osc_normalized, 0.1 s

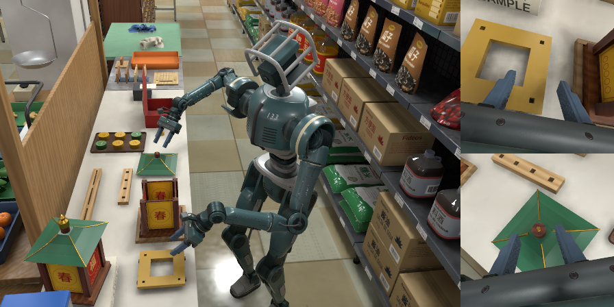R 329 -457 120, 65 16 -74, 24 -97 0, 52. L 600 101 66, 62 -37 -69, -52 -86 0, 62. Base. Camera 1118 1023 1154, -53 -64 -55, -79 62 4

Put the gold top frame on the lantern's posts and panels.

[0.000, 0.000, 0.000, 0.000, 0.000, 0.000, 0.05, 0.043, -0.023, -0.049, -0.004, 0.020, 0.003, -0.14, 0.000, 0.000, 0.000]
